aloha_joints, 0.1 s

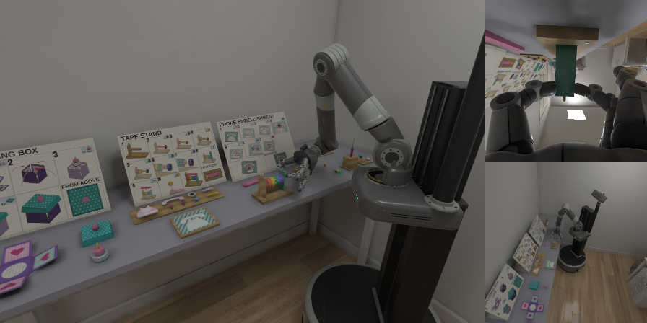R joints 13 35 -38 143 51 112 61, 440 -55 88, 65 68 -34, -72 69 1, 27, tips 0 -28 159, 30 94 177, 0 22 161, -30 94 177. Torso joints 657. Base. Camera 370 975 583, 22 -89 -39, -97 -23 -1
[0.236, 0.616, -0.669, 2.500, 0.895, 1.949, 1.061, 0.18, 0.000, -0.028, 0.159, 0.030, 0.094, 0.177, 0.000, 0.022, 0.161, -0.030, 0.094, 0.177, 0.657, 0.000, 0.000, 0.000]

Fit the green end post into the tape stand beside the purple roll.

[0.234, 0.617, -0.669, 2.500, 0.897, 1.947, 1.062, 0.08, 0.000, -0.024, 0.157, 0.030, 0.095, 0.176, 0.000, 0.014, 0.157, -0.030, 0.094, 0.177, 0.657, 0.000, 0.000, 0.000]
